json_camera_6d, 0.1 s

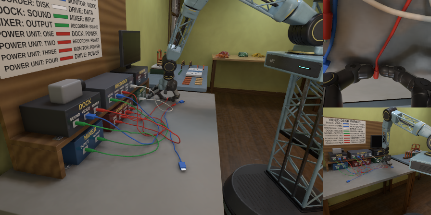R 35 -50 1310, -3 72 69, -97 -18 15, 8, tips 0 -18 155, 30 124 157, 0 13 160, -30 124 157. Camera 421, 2 -93 -35
{"arm": {"position": [0.035, -0.050, 1.310], "rotation": [-0.237, 0.670, -0.703, -0.971, -0.183, 0.154], "gripper": 0.008, "thumb": [0.000, -0.018, 0.155], "index": [0.030, 0.124, 0.157], "middle": [0.000, 0.013, 0.160], "ring": [-0.030, 0.124, 0.157]}}

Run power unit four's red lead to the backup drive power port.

{"arm": {"position": [0.033, -0.044, 1.312], "rotation": [-0.243, 0.671, -0.700, -0.969, -0.191, 0.154], "gripper": 0.003, "thumb": [0.000, -0.017, 0.157], "index": [0.030, 0.125, 0.157], "middle": [0.000, 0.008, 0.160], "ring": [-0.030, 0.124, 0.157]}}
